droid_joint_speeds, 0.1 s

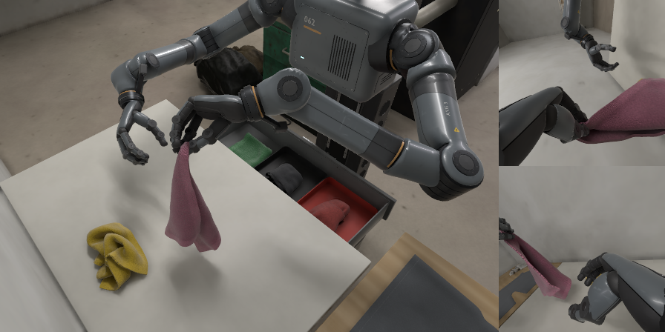R joints 25 47 -14 102 93 -54 32, 615 -136 319, -17 85 -49, 98 19 0, 46, tips 16 15 124, 26 78 125, 6 78 125, -15 78 121. L joints 49 56 -39 124 35 -48 -23, 636 60 478, 89 6 -45, -11 99 -10, 0, tips 15 -39 124, 24 -51 125, 6 -51 126, -13 -48 121. Torso joints 638. Base. Camera 872 490 953, -46 -49 -74, -73 69 0

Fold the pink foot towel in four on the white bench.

[0.26, -0.29, -0.10, -0.41, 0.22, -0.13, -0.36, 0.52, 0.000, 0.000, 0.000, 0.000, 0.000, 0.000, 0.000, 0.000, 0.000, 0.000, 0.000, 0.000, 0.00, 0.00, 0.00, 0.00, 0.00, 0.00, 0.00, 1.00, 0.000, 0.000, 0.000, 0.000, 0.000, 0.000, 0.000, 0.000, 0.000, 0.000, 0.000, 0.000, 0.000, 0.000, 0.000, 0.00]
